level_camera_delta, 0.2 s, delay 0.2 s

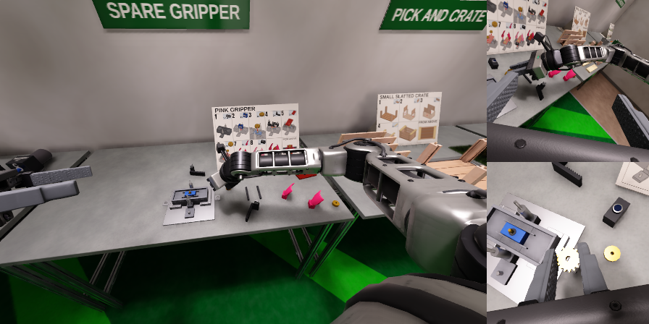R -101 434 436, -46 77 45, 70 0 72, 24. L -274 184 192, 81 20 55, 59 -37 -72, 110. Base. Camera 525, 0 61 79, 100 0 0

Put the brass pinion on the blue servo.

R416486485500504500477 L500500500
